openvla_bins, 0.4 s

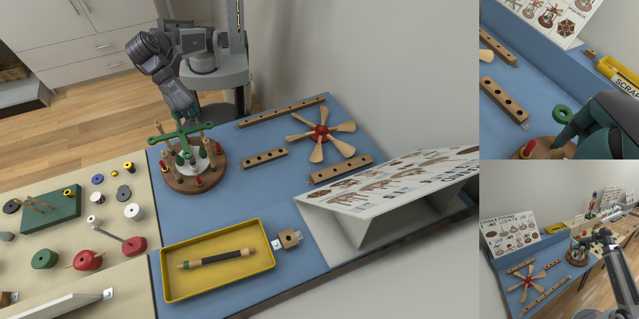R -146 -153 744, 22 41 88, 57 68 -46, 16, tips 15 22 122, 15 72 123, 7 34 80, -8 31 76, -18 31 68. Base. Camera 1549, -5 -53 -85

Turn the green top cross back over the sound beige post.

127 118 113 128 128 128 48 128 127 128 128 128 128 128 129 129 128 128 128 128 128 128 128 128 128
